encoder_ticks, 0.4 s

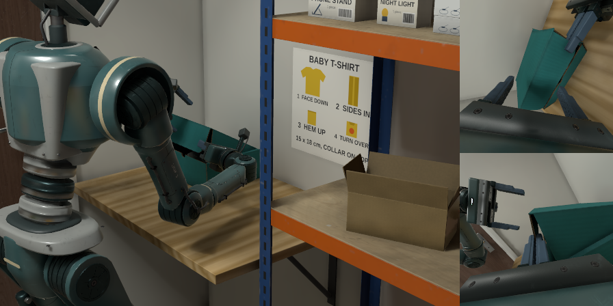R joints 22 -5 -8 71 92 -66 -66, 532 51 146, 25 97 8, 90 -20 -38, 3. L joints 32 19 -24 117 19 -94 -59, 536 146 219, 68 -15 -71, -72 -1 -69, 88. Torso joints 437. Base. Camera -862 -1271 754, 71 63 -31, 66 -76 -1
2298,1994,1952,2854,3098,1298,1296,3,2407,2264,1774,3385,2266,981,1378,88,437,0,0,2048

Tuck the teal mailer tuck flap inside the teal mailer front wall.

2298,1995,1950,2855,3095,1299,1295,4,2476,2248,1739,3267,2302,953,1321,88,437,0,0,2048
